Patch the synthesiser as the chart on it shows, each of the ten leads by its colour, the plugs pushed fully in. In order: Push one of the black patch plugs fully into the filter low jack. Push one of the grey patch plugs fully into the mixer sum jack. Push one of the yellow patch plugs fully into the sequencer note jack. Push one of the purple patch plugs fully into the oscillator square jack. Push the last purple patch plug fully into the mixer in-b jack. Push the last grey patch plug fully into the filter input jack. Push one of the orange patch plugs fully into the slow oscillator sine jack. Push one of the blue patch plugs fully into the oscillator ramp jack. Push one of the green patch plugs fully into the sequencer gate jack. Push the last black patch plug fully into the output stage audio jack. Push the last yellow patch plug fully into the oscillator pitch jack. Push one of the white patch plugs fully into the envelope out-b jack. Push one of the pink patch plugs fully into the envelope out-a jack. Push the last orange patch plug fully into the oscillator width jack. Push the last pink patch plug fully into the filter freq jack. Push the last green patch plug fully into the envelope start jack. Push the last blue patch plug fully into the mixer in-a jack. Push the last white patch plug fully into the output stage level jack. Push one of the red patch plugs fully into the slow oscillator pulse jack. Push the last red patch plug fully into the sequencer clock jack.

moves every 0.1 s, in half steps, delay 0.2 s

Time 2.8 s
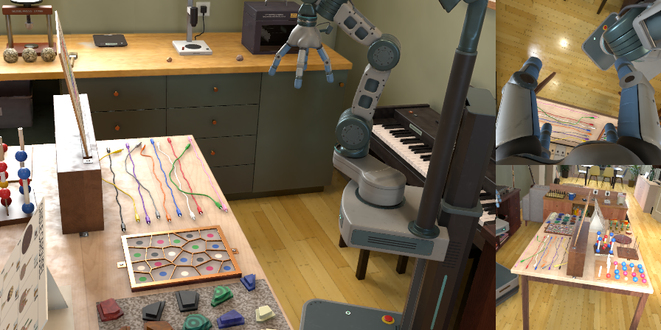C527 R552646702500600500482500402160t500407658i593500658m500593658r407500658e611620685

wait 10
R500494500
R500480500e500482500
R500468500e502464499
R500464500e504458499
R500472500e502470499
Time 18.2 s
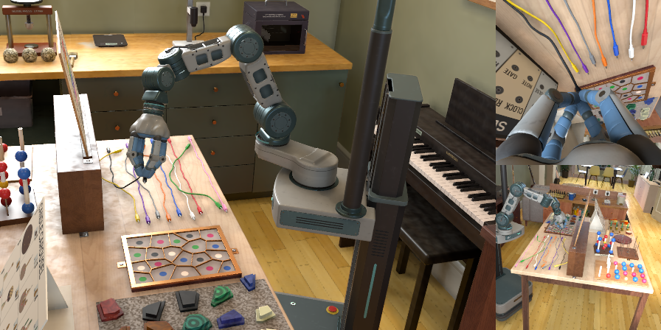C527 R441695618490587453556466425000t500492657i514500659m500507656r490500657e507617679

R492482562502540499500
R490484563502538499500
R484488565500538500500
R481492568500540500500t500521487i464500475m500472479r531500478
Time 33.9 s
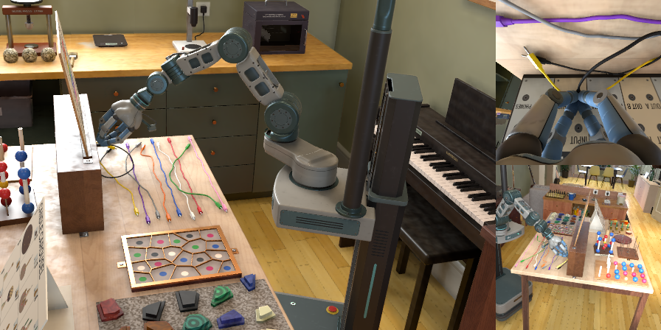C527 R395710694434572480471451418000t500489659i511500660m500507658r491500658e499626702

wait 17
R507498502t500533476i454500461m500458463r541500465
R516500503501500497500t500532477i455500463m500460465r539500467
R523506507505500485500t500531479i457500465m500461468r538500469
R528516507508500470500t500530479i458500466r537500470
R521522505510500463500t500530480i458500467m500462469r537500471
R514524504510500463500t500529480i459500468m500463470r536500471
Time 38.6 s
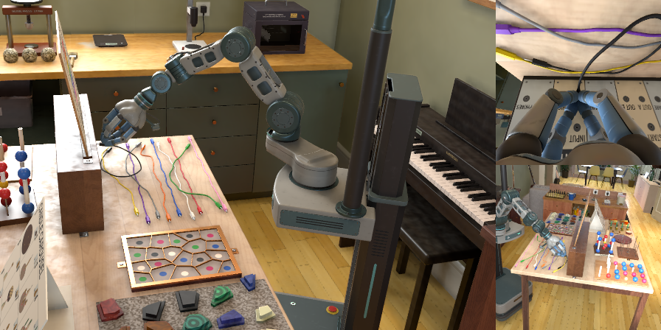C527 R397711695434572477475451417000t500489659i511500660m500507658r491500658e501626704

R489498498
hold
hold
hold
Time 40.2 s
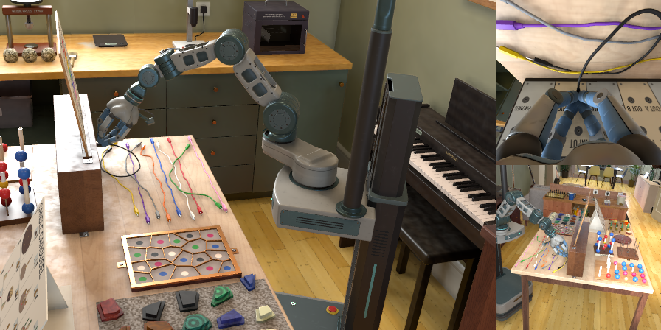C527 R395710695444581483466459416000t500489659i511500660m500507658r491500658e496627700

R496498499
hold
hold
hold
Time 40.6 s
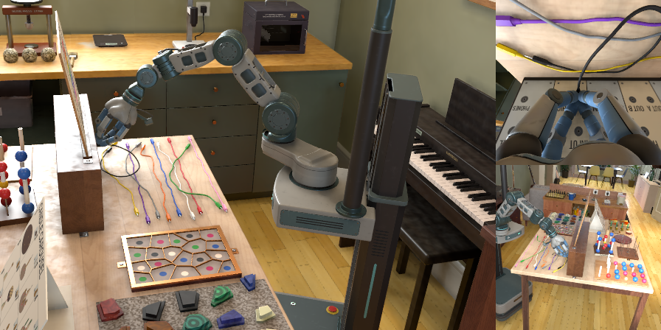C527 R394710694444581483466459415000t500489659i511500660m500507658r491500658e495628700

R495498498499500503500t500533477i455500462m500459464r540500466
R492500496498500505500t500534476i453500460m500457462r542500464
R492500496497500510500t500534475i453500459r542500463
R492498496495498517500
R492498494495498521500
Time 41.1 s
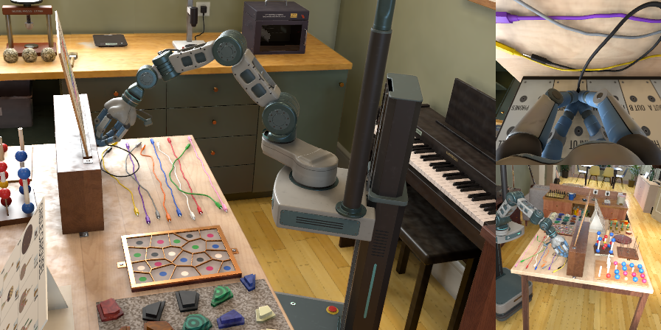C527 R393711694443580482467457416000t500489659i511500660m500507658r491500658e495628700

R492500494495500521500
R489498493495500515500
R485498493
R482498491501500502500
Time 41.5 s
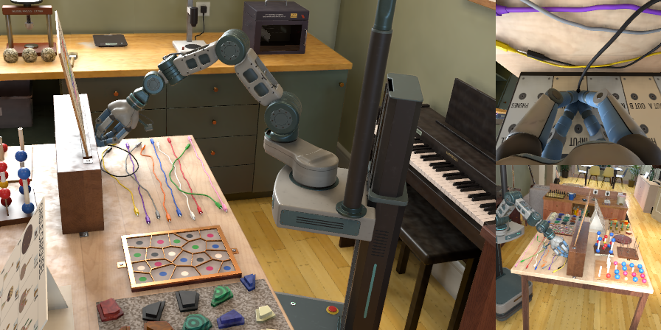C527 R392710694433572480472451417000t500489659i511500660m500507658r491500658e497628702

R482498490502500499500
R482498490
R482498490
R482498490499498504500
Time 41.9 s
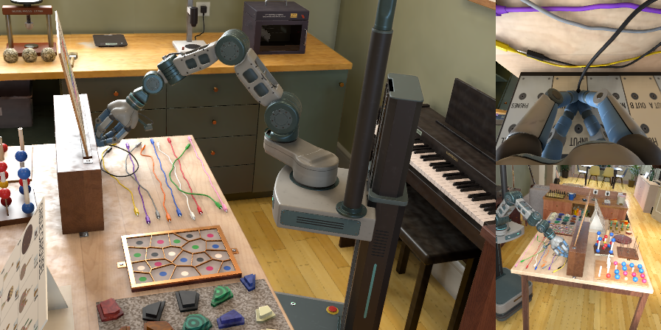C527 R392710694435573480471452417000t500489659i511500660m500507658r491500658e496628702

hold
hold
R491500493t500533476i454500460m500458462r541500464
R497500499t500524483i464500472m500468474r531500475
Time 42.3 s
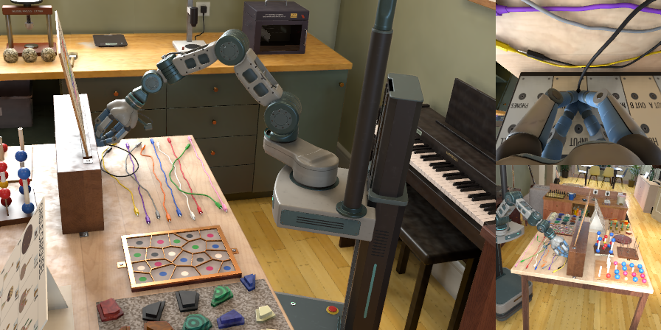C527 R392710694436574480471452417000t500489659i511500660m500507658r491500658e496628702

R500500500t500506493i488500489m500493491r508500491
Rt500492498i507500497m500511499r491500499
R504500499t500491499i510500498m500513500r489500500
R512498504t500491501i510500500r491500502
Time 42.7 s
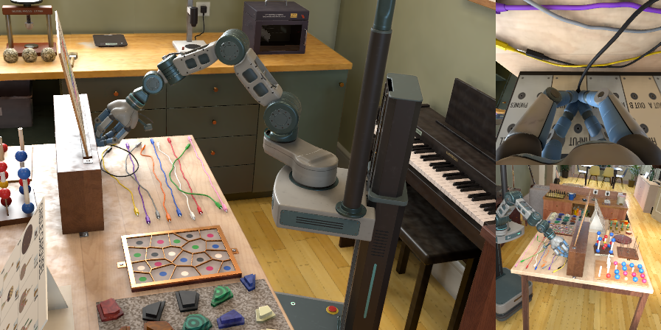C527 R392710693434573480472451417002t500487658i512500658m500509657r489500656e497628702

R519492512t500493500i506500500
R522484520500502500500t500498500i502500501
R522474539500506500500t500501500i499500500
R516468554500512500500t500502500
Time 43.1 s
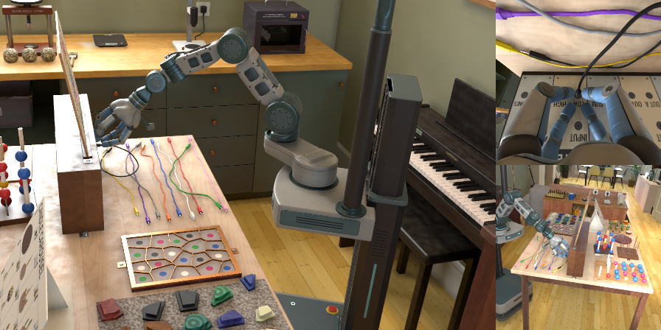C527 R394709695434572479472451417024t500477657i522500657m500520657r480500657e499627703

R508482559500516500500i499500500
R496500548500516500500t500501500
R490510533500514500500
R491508522500510500500
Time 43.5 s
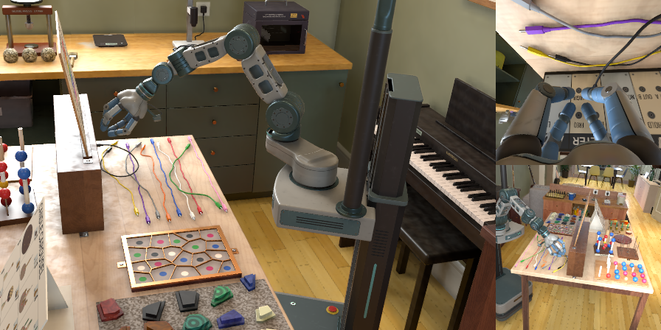C527 R397705706432572486465451420023t500479657i521500657m500521657r480500658e504624705

R496504512
hold
hold
hold
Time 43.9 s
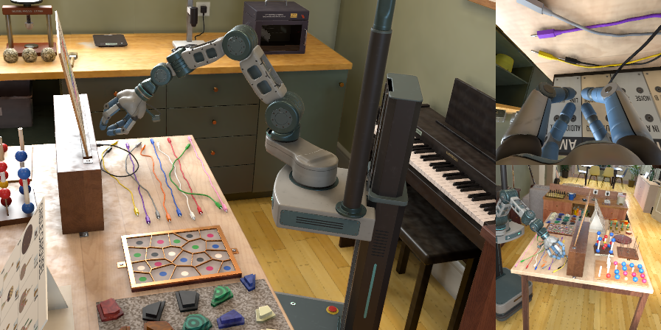C527 R396706710431572489460451422022t500479657i521500657m500521657r480500658e503625706

R497508497500502500500t500505500i495500500m500495500r505500500
R492518496500504500500
R485530495500506500500t500505500i495500500m500495500r506500500
R481538494500506500500t500505500i495500500m500495500r506500500
R478554491500506500500t500505500i495500500m500495500
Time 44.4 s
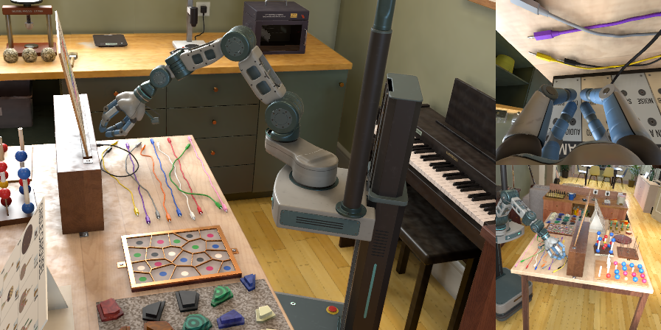C527 R395708710431572491459451423014t500483657i517500657m500517657r484500658e501626706

R477566489500508500500t500502499i497500498m500497498r504500498
R485556493t500505497i492500496m500492496r509500495
R492532496t500502499i497500499m500497499r503500498
R500516500t500503499i496500499m500496499r505500498
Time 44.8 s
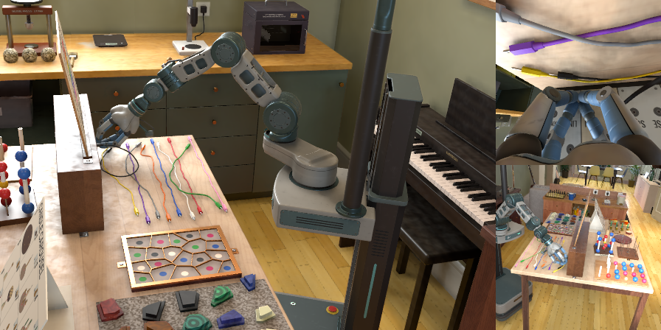C527 R390720708431572494455451425006t500488657i512500657m500513657r488500657e494631704

R499512498
hold
R500502500
R504500501500496500500t500505498i492500496m500492496r508500496
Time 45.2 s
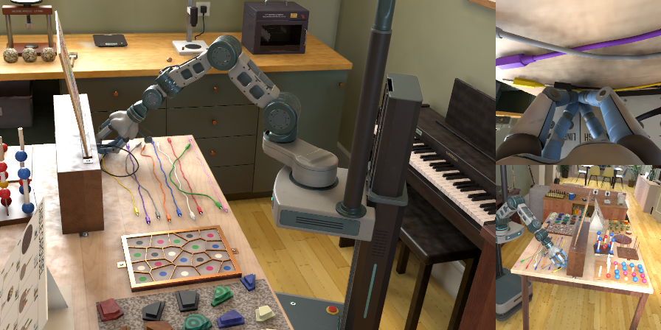C527 R389724707431572494455451425004t500488657i511500657m500512657r489500657e491633704

R507500502500490500500t500508497i489500494m500488494r512500494
R510500505500482500500t500507496m500489494
R515500505500476500500t500507496
R519500506500470500500t500499501i501500501m500500501r499500501
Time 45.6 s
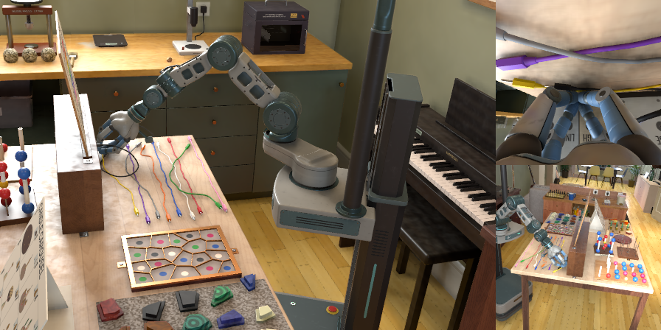C527 R390724708431572491459451423002t500489657i511500657m500511657r490500657e491634705

R522500507500464500500
R523500507498460501500
R524502509498460501500i499500500
R524502509500462500500m500499499
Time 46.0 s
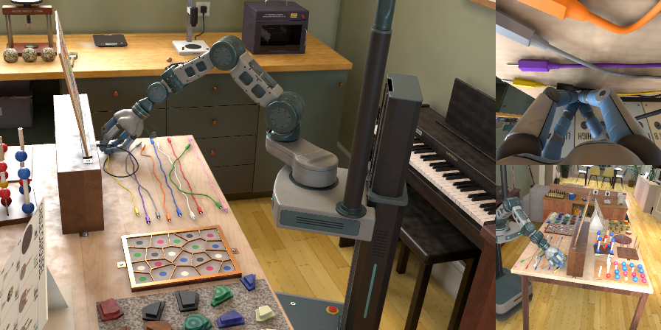C527 R394724708435572476478451416005t500488658i512500658m500512658r488500658e493636712

R522500507500462500500r501500499
R519500506499468498500t500501499
R515502505498474501500
R511500500498482501500
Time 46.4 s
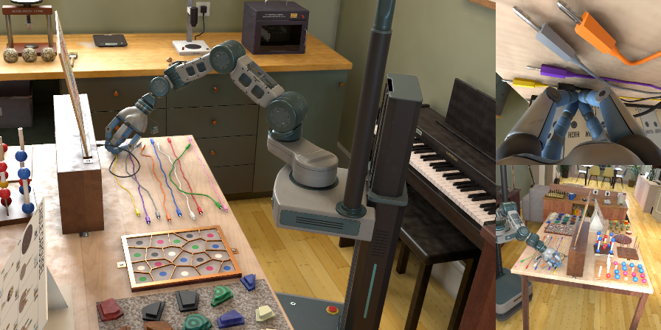C527 R399724709445572459502451413006t500488658i512500658m500513658r488500658e493642721

R506500500500490500500t500501500
R502500499
R500500500500498500500
hold
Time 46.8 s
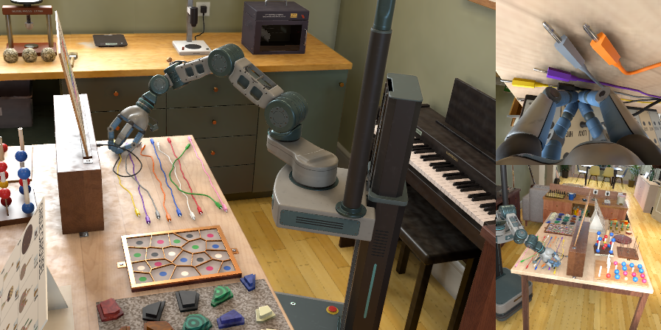C527 R402724710449572453512451413006t500488658i512500658m500513658r488500658e492646725

hold
hold
Rt500491499i509500499m500508499r491500499
Rm500508500r491500500
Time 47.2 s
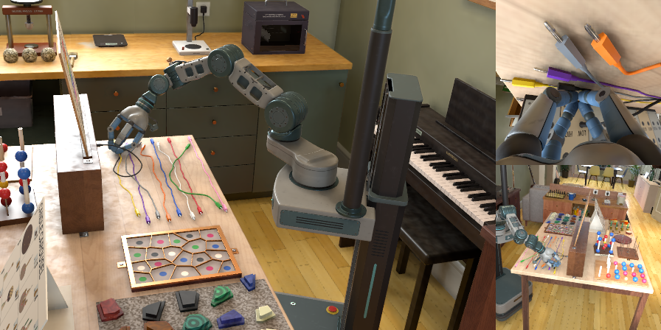C527 R402724710450572452512451414006t500488658i512500658m500513658r488500658e492646725

Rt500492500i509500500m500507500r493500500
Rt500494501i506500500
Rt500495501i505500501
Rt500495501
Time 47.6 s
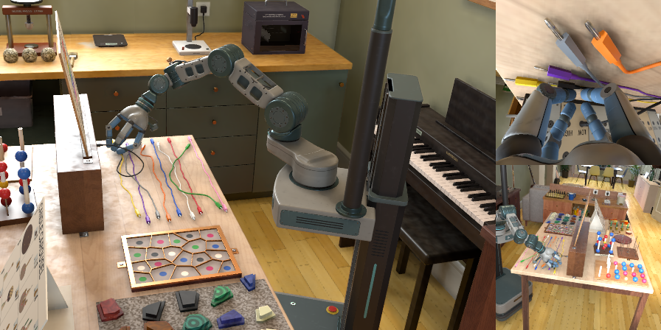C527 R401724710450572452512451414020t500481656i519500657m500520658r480500658e492646725

R500492500
R502470499497502499500t500496502
R503452501499510498500t500499501i501500501
R505448502501522497500t500502500i499500500
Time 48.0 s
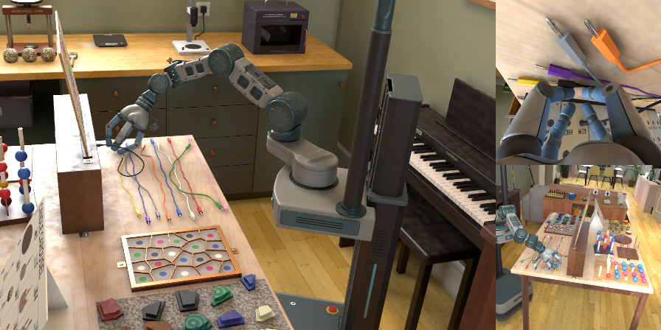C527 R401723710450572452512451414025t500477657i523500657m500521658r479500658e492646725

R505458502501534497500i498500500
R505476502501538497500t500502500i498500500e541448467
R508490504503538497500
R508496504503538497500t500501500
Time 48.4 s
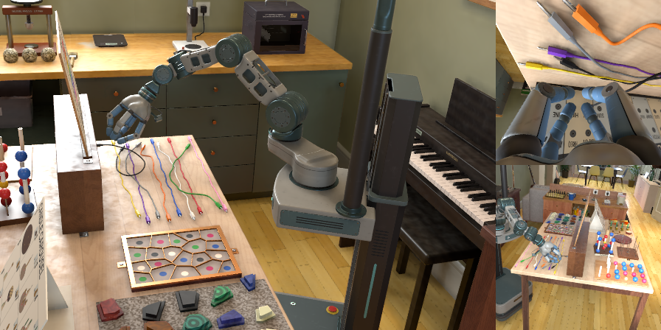C527 R402713711443573462495451413023t500478658i522500658m500521658r479500658e498636720

R507498502503540497500
R507498502501540496500
R506496504501538496500
R506496504501538496500
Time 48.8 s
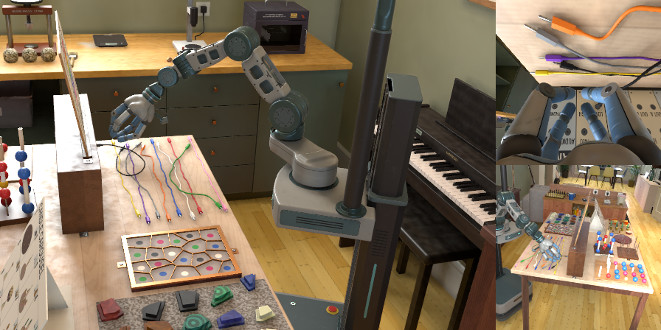C527 R404713712436575481469453417022t500479658i521500658m500521658r479500658e504628713

R506498504502538495500
R505498502502538495500
R505498502501540496500
R506496504501540497500
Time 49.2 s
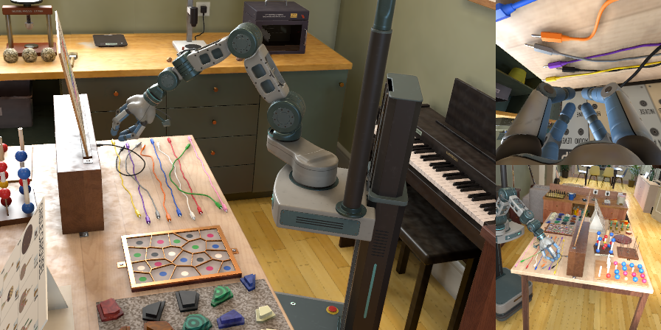C527 R405712714436577499446454429022t500479658i521500658m500521658r479500658e506623705

R508498504501540496500
R506498504501538496500
R506498504499538496500
R506496504499540496500
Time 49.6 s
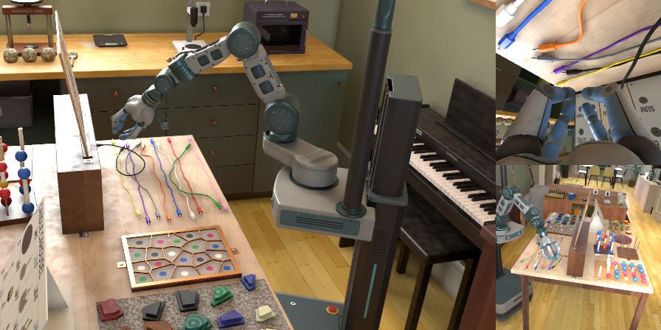C527 R406711715440578517427456448022t500479658i521500658m500521658r479500658e505621697

R506496504499540496500
R505498502499538496500
R506498504499538496500
R506498504499540496500
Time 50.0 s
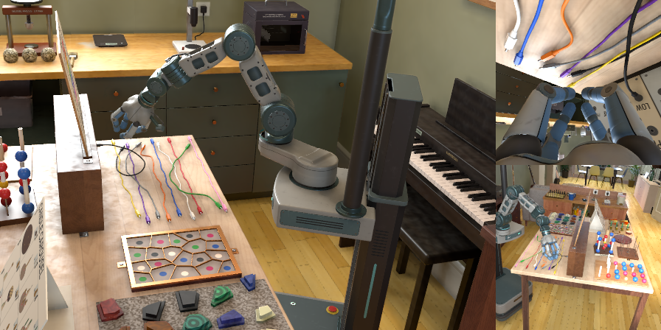C527 R408711716449580532414457472022t500479658i521500658m500521658r479500658e502621690

R506498504499540496500
R506498506499538498500
R506498506499538498500
R506498506497540497500
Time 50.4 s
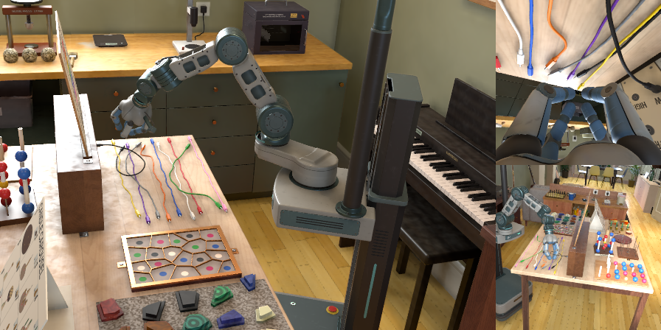C527 R410710718462582544409459498022t500479658i521500658m500521658r479500658e496622684

R506498504497540497500
R508498506497538499500
R508498506497538499500
R506498506497538499500
